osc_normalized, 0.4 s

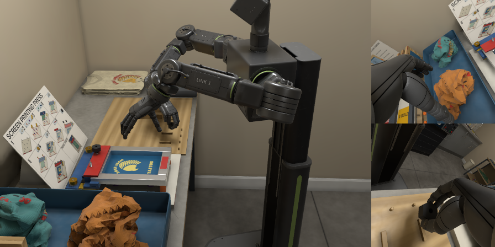R 341 -212 92, 0 -1 -100, -46 89 0, 28, tips 12 18 104, 20 59 105, 5 58 105, -8 34 48, -18 35 43. L 501 285 361, 0 0 -100, -100 0 0, 81, tips 13 10 103, 18 -89 104, 3 -90 105, -11 -90 102, -24 -88 86. Base. Camera 568 1341 962, -16 -86 -48, -98 19 -2

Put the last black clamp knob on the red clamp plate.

[0.578, 0.415, 0.087, 0.008, -0.005, -0.754, 0.68, 0.006, 0.013, 0.000, -0.001, -0.015, -0.002, 0.000, -0.010, 0.000, 0.001, 0.009, -0.010, 0.000, 0.000, 0.000, 0.002, 0.001, -0.001, 0.000, 0.000, 0.000, -1.00, 0.000, 0.000, 0.000, 0.000, 0.000, 0.000, 0.000, 0.000, 0.000, 0.000, 0.000, 0.000, 0.000, 0.000, 0.000, 0.000, 0.000, 0.000]
